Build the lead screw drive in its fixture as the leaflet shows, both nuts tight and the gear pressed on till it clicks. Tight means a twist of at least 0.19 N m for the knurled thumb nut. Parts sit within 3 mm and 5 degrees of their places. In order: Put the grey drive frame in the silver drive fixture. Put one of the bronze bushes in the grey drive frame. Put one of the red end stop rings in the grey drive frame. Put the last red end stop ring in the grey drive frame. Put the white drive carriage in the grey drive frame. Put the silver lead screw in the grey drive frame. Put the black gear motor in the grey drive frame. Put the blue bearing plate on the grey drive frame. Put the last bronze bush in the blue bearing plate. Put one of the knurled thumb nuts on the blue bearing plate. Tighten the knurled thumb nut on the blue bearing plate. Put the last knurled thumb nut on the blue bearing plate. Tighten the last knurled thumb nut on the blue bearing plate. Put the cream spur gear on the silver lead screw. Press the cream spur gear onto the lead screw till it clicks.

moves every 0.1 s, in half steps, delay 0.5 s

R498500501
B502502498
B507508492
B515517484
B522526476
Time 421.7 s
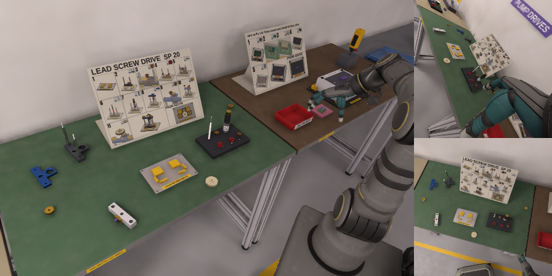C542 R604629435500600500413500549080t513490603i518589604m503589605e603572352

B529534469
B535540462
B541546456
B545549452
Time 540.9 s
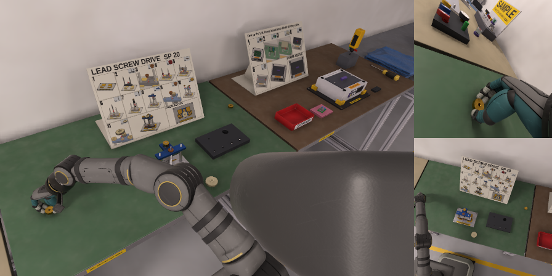C542 R398694377500600500401500514020t513523604i520556606m505556605e496626352

Rt501513496i499493498m500494498
R504480502m500493498
R509446505498496501500t501512497
R530410515498492501500
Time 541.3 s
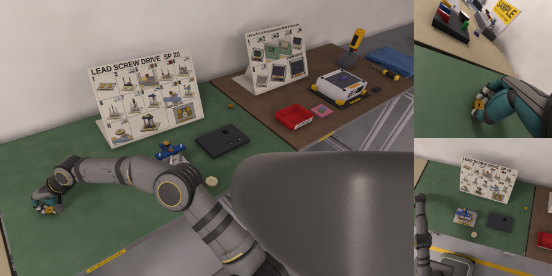C542 R398694377500600500401500514018t513524604i520554605m505555605e496626352

R556384529500486500500
R588382543500482500500
R611390552500478500500
R628406562500474500500
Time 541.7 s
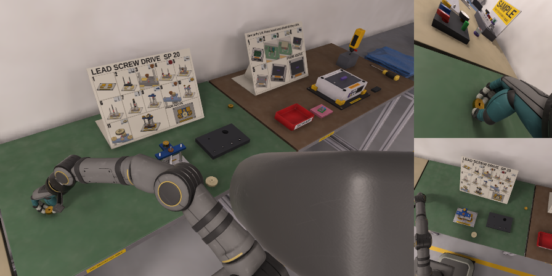C542 R399692377500600500401500514017t513525604i520554605m505554605e497625351

R636418565499470498500
R644430569499468498500e602472529
R647440569499468498500
R650448572499470498500
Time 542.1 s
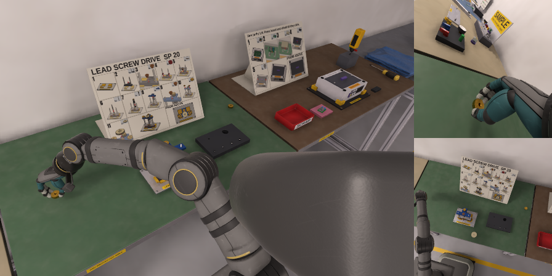C542 R410674383500600500400500506017t513524604i520554605m505554605e508615354

R653458573499470498500
R654466574499470498500
R655474576500472500500
R649486571498476501500
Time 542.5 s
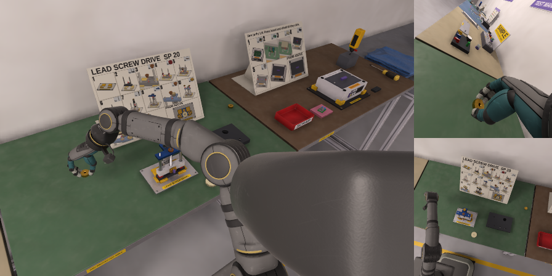C542 R432662393500600500401500489017t513524604i520554605m505554605e524609358

R636500565499480498500
R611514552499484498500
R576528537
R542532520499494498500
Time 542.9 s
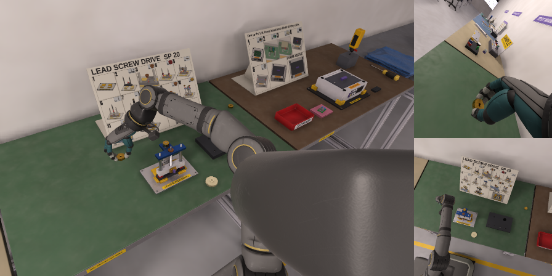C542 R456656405500600501404500473017t513524604i520554605m505554605e537609360

R519524508
R507512502
hold
hold
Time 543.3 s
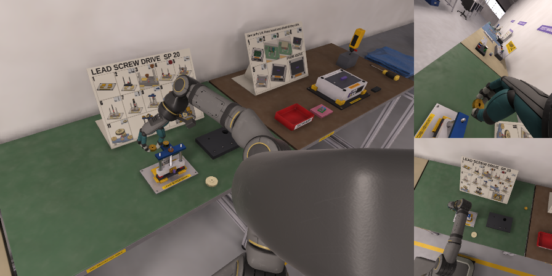C542 R475658414500600500407500464017t513524604i520554605m505554605e544611363

hold
hold
hold
hold
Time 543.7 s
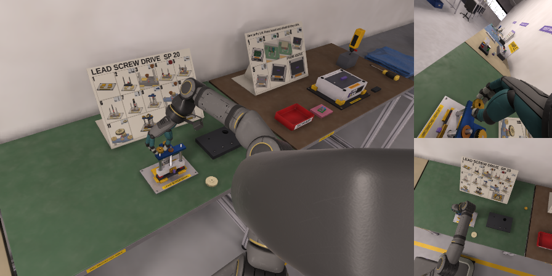C542 R477661415500600500407500463017t513524604i520554605m505554605e545612364

R498500501
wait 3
R499500498
R499502498
R499506498
R499510498
R500516500
R500518500
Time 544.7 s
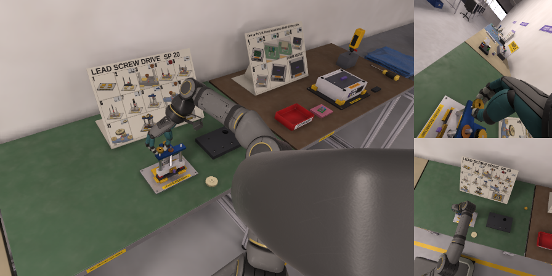C542 R477661415500600500407500463017t513524604i520554605m505554605e545612364

hold
hold
R500502500
hold
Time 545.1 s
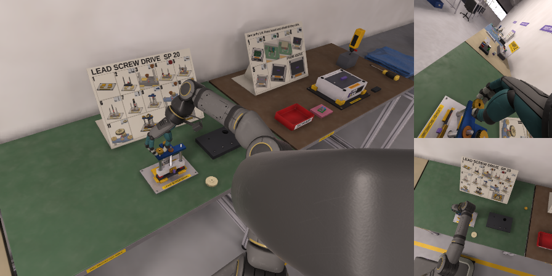C542 R476662415500600500407500463017t513524604i520554605m505554605e545612364

hold
R500502500500544500500
R500502500500586500500
R500502500500624500500
R502502499500638500500
R500504500500642500500
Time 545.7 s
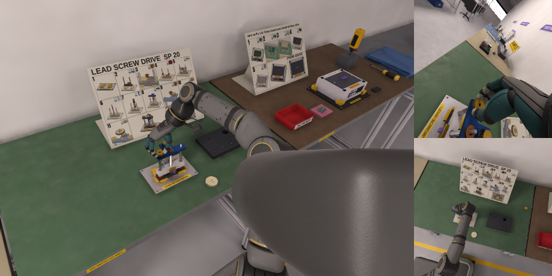C542 R477664415500600500407500463017t513524604i520553605m505554605e545612364

R503504500500642500500
R503502500501634502500t503514496i499495499
R503502500503624500500
R500502500503620500500
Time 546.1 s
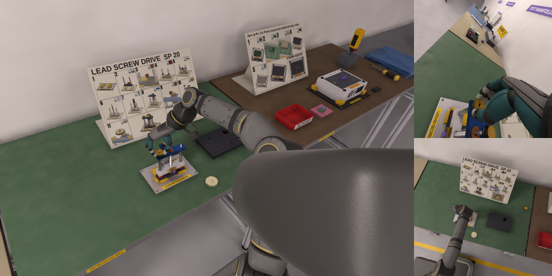C542 R476664415501600500400501507017t512524604i520553605m505554605e547601351

R498502501503622500500e447500476
R498500501503628500500
R500500503504634499500
R500500503503624498500
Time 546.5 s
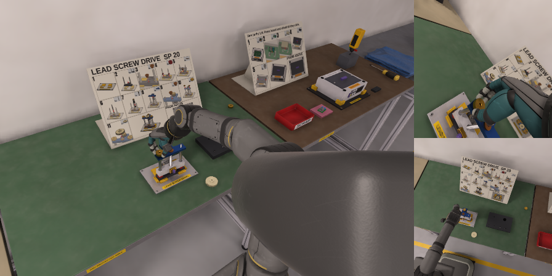C542 R477664414501600499433502574017t512525604i520554605m505554605e537593335

R500500503503586498500
R501500502503546498500
hold
hold
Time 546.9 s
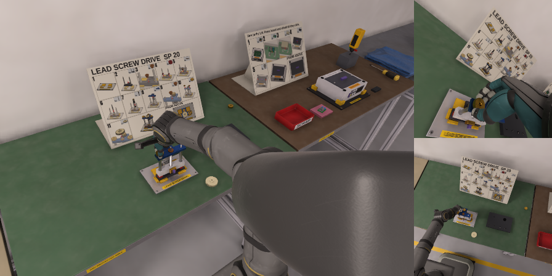C542 R476664414499600498494502600017t513525604i521554606m505555605e529594333

hold
R500498500t501510497m500494497
R500496500t500504499i499497499m500498499
R500488500t500499500i500501500m500501500
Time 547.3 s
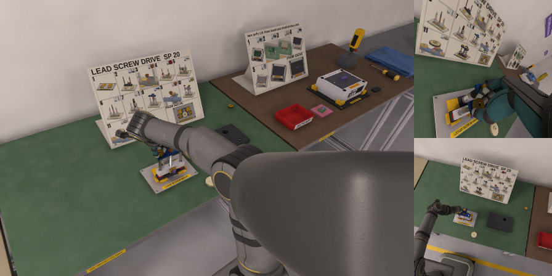C542 R476664415499600500539500592017t513525604i521554606m505554605e523596337

R500480500
R501478502t500499500i500501500m500501500
R501482502500492500500t500506499i499495499m500497499
R501492502500456500500t501519494i498489497m499490496
R500498500498414501500t503530487i497483494m499485493
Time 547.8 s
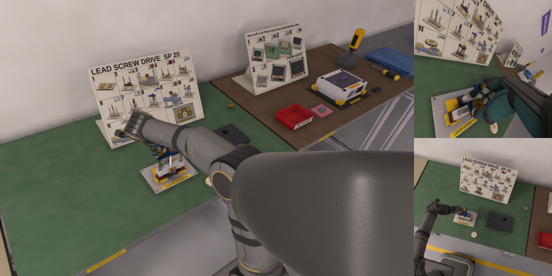C542 R476664415500600500540500592018t513524604i520555606m506555605e523596337

R502500499498386501500t499497501i500501500m500501501
R502500499498376501500t500499501i500499500m500500501
R502500503501380502500t499487505i501505502m501506504
R504498505503384500500
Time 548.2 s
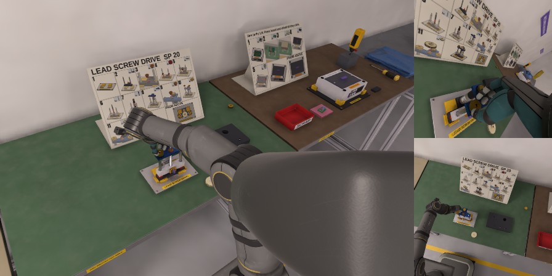C542 R476661415500600500538500593015t513526604i520553605m506554605e524596336

R502498506504386502500
R502498506502380503500
R499498506500372503500
R498498504500364503500i501501500e536538597
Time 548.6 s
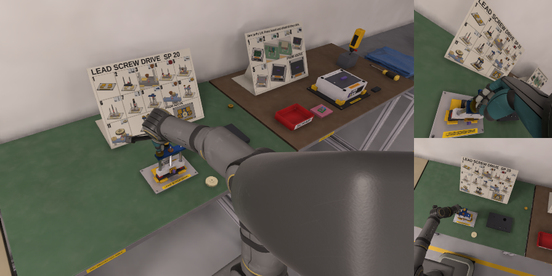C542 R476661414500600498480502598000t513535602i519548604m505549603e532592331

R497498502498358504500
R500498503498356504500m499501500
R502498503498354504500
R502500503498354504500i499500500
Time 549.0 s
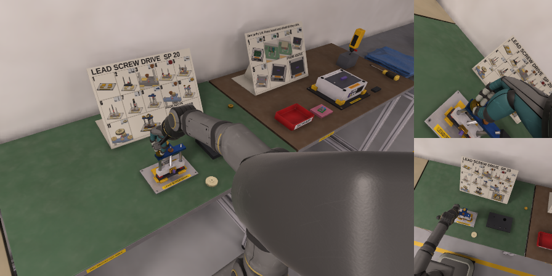C542 R477661414502600500425502566011t512527604i520551605m506551605e536594336

R502502503497360502500
R503510500497402500500m501499500
R503518500497456500500
R503518498499528498500
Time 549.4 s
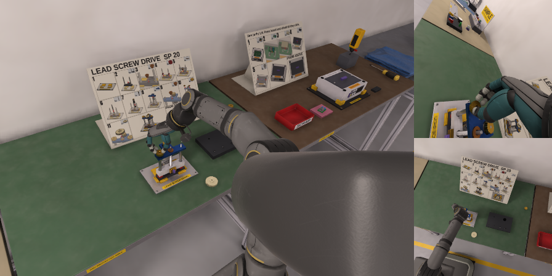C542 R476661415501600501400501495012t513527604i521552605m505552605e540603354

R504516499499584498500
R504514499499622498500m500501501
R506514501499640498500m500502501
R506514501497646500500t502501500m500502502
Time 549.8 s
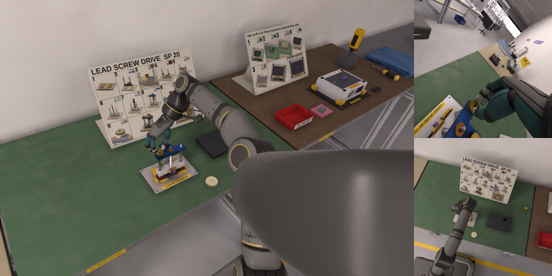C542 R476661415500600500426500433012t513527604i520552605m505552605e533618368

R506514501497646500500t503501500
R506514501497644500500m500503502
R504516499499640498500t504501501m500503503
R503516498500632500500e457472417
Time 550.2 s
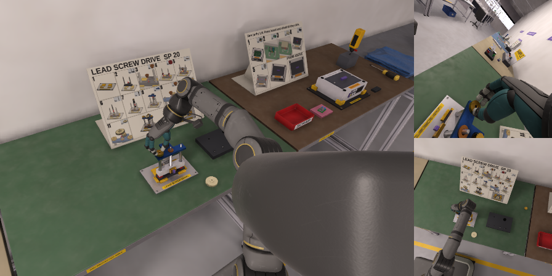C542 R476662415500600501405500468012t511526604i520552605m506550604e540605357

R502516499498622501500e456484438
R500516497500616503500e455494456
R499516498500620503500t502499500i501499500m500503503e450502476
R499516498500626500500m500503504e440512492
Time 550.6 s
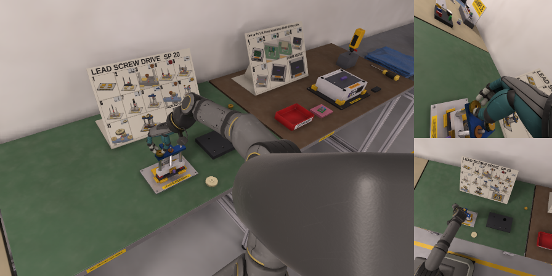C542 R476662415501600500411501545012t511527604i520552605m505551604e537594338

R497516500500636500500t502498500
R498516501502642499500i500499500
R497516500502646499500m500504504
R497516500500646497500t500499500i499500500
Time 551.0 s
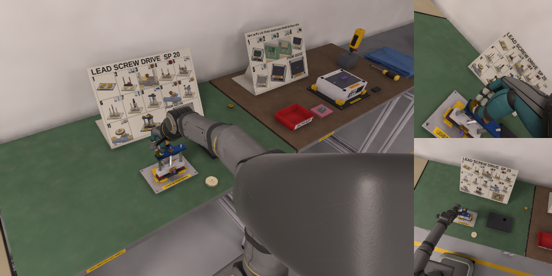C542 R477662415500600500459501591011t513528605i520552605m505551604e531592330

R497516500499646498500m500506504
R496516498499642498500t499500500
R496516498499606498500m501507504
R495516497499562498500m501508504
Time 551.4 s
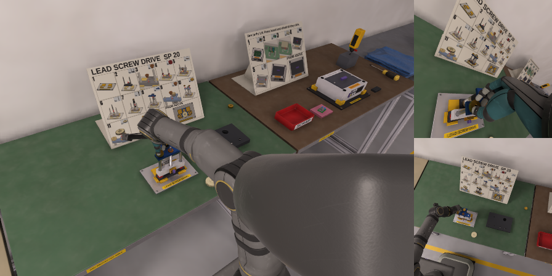C542 R477662415499600500531501595011t514527605i521551605m505550605e519596332

R496516498t499500500
hold
R497516500t499500500m500508503
hold
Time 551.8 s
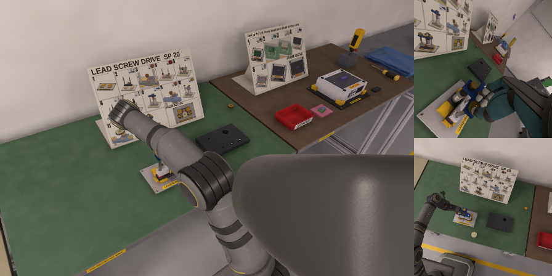C542 R477661415500600500589500545011t514526605i520551605m505549605e504609342

R497512500498494501500
R497500500498482501500m500508504
R498494501498456501500
R500494500498420501500
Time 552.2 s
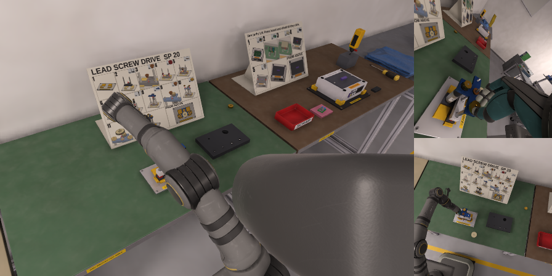C542 R477662415501600500596499529012t513527605i520551605m505551605e502612344

R504496502501388502500
R503498500501368502500m500499499
R500498497501360502500m500495497
R500500497500358500500m500494497
R500500497500360500500
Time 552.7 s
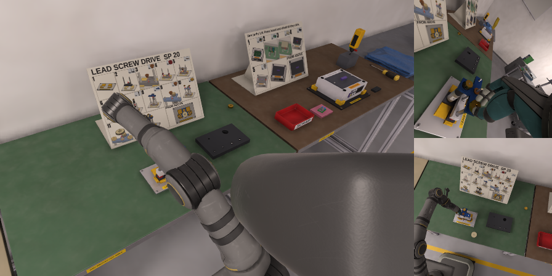C542 R476661415500600500591500541013t513527605i520551605m505554607e505608341

R502500499501366502500
R501498502500372503500
R502498503501378502500e551492513
R502498506501384502500i501500500
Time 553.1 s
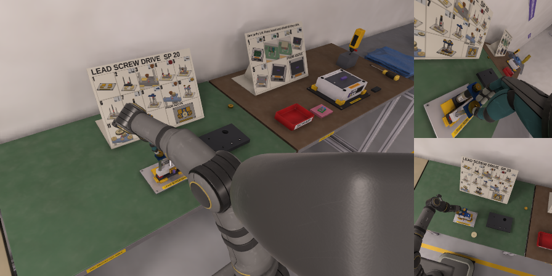C542 R476661415500600499542501591013t513527605i520551605m505555606e520596331

R502498506501380502500e541508549
R499498506500370503500
R498498504499362506500
R498498504498358507500i500501500
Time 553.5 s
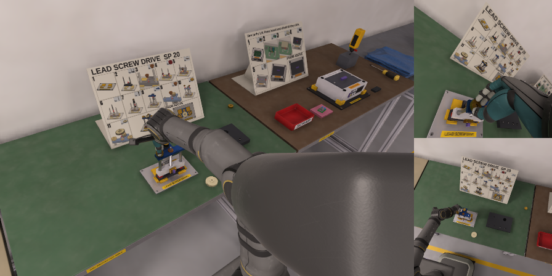C542 R476661414501600498470502595012t512527605i519551605m505552605e530592329

R498496504498356507500
R500496503498356504500
R502498503497356502500
R502500503497358502500
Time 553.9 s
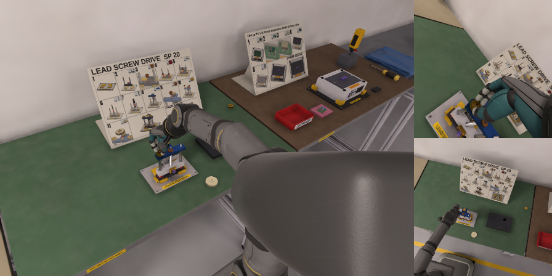C542 R477661414503600500417503556012t512527605i520551605m505552605e536594338

R504506502496390501500
R504516502497440500500
R504518499497508500500
R502514499499570498500
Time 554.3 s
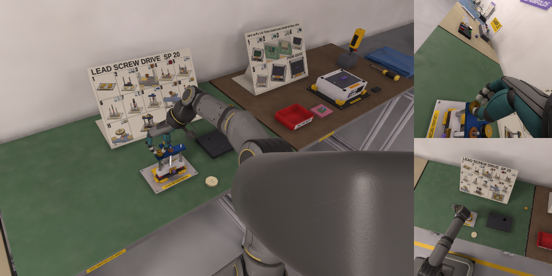C542 R476661415501600501402501480013t512527605i520552605m505552605e536605356

R503514500499614498500
R504512502499636498500t501501500
R506512501497644500500m500502502
R506514501497648500500t502502500
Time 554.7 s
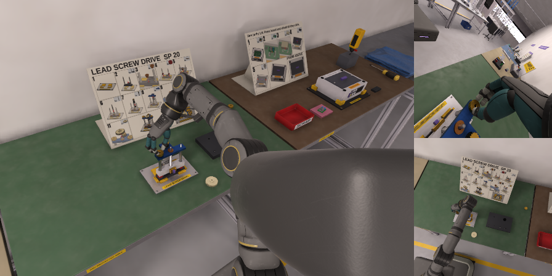C542 R476661415500600500427500431012t512527605i520552605m505551605e531616366

R506514501498646501500t503502500
R506514501498642501500m500502503
R504514499498634501500t504501500m500502503
R502514499498626501500t503501500m500502503e465484436
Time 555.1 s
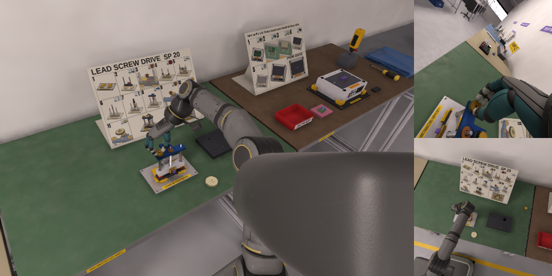C542 R476662415500600501402500481013t511526605i520552605m505550604e537602352

R500514497498618501500i500499500e458492454
R499514498498618501500m501503503e449500469
R499514498500624503500m501504504
R498514501500634500500
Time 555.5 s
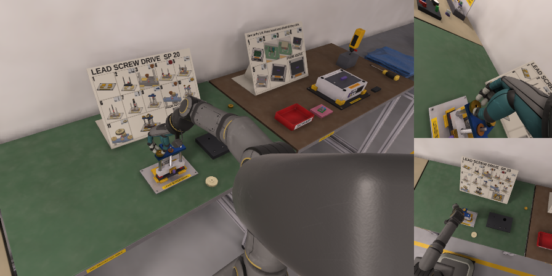C542 R476662415501600501418501557012t512527605i520552605m505551604e535593335

R498514501502640499500
R498514501502646499500t500500499
R497514500502648499500t499499500m500504504
R497514500502648499500t498499500m500505504
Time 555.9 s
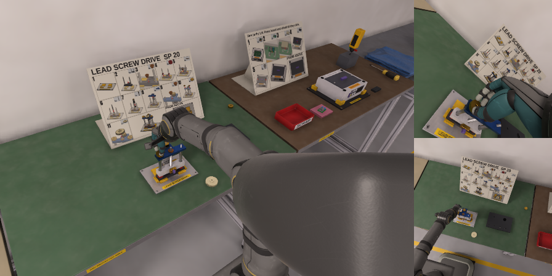C542 R477662415500600499469501595011t514527605i520552605m505551604e528593329

R497514500499648498500
R496516498499618498500m500506503e417592563
R498516497497574500500e448564541
R498516497498534501500m500507503e475532517
